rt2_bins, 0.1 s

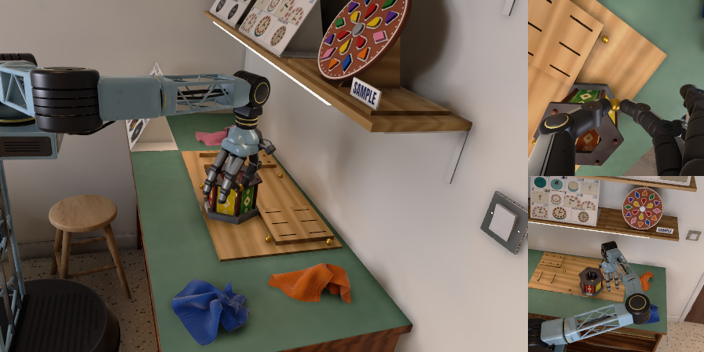R 663 -235 171, 1 0 -100, -85 -53 0, 12, tips 0 -20 175, 30 100 174, 0 15 178, -30 101 174. Base. Camera 356 -1284 748, 30 84 -45, 95 -28 12

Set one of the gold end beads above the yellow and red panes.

0 118 141 131 128 128 128 255 128 128 128 128 128 128 128 128 128 128 127 128 128 128 128
